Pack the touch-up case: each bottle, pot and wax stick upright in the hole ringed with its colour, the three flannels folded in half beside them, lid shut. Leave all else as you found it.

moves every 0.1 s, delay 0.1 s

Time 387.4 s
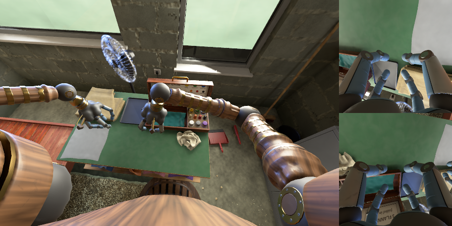C557 R470672339476597500437484576071t500455679i546500679m500546679r454500679e587631327 L399683349528596497427519434057t500539679i538500679m500462679r462500679e334553281

R449507503501501503500i501500500e458498509 L468502496500500498500t500505500i505500500m500495500r495500500
R449509503501500503500t500498500i502500500m500502500r498500500e459498507 L469502497t500502500i503500500m500497500r498500500
R449510503501500504500t500499500e459497505 L470503497500500499500t500505500i505500500m500495500r495500500
R450510503t500499500i502500500m500502500r498500500e460496503 L471503498500500499500t500502500i502500500m500498500r497500500
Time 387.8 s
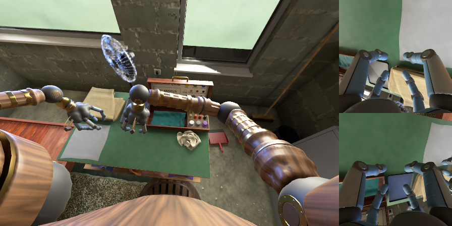C557 R447675341473596500437482576074t500453679i547500679m500547679r453500679e567630332 L384685348530595497428521434066t500543679i543500679m500457679r458500679e331556272

R452511503501500503500t500499500e460496501 L471503499500500499500t500505500i505500500m500495500r495500500
R453512503501500503500m500502500r498500500e461496499 L472503500500499499500t500502500i502500500m500497500r497500500
R454512503501500503500t500499500i501500500e462495497 L473503499500500498500t500505500i505500500m500495500r495500500
R456512503501500503500t500498500i502500500e462495496 L473503500
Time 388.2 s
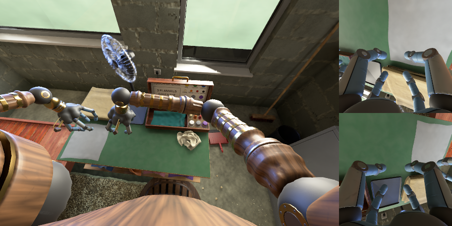C557 R425680342470596500438481576078t500451679i549500679m500549679r451500679e548628332 L371686348533594497428523434074t500547679i547500679m500453679r453500679e330560266

R458513504501500503500e464495495 L473505501
R460513504501500503500t500499500i501500500e465494494 L473507501
R462512503501501503500e466494492 L473510502
R464512503501501503500e466493491 L474513503
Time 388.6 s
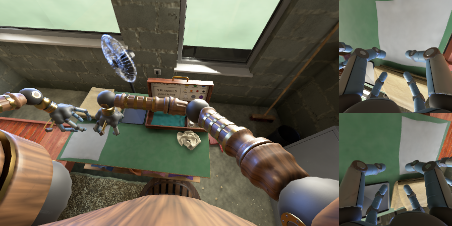C557 R405687344468595500438479575080t500450679i550500679m500550679r450500679e531624330 L359689348534594497428524434081t500551679i550500679m500450679r450500679e330565264

R464513505e464491489 L477515503
R464513507e460489487 L479516502
R467515507e461489485 L484516502
R471515507e463489484 L489515502
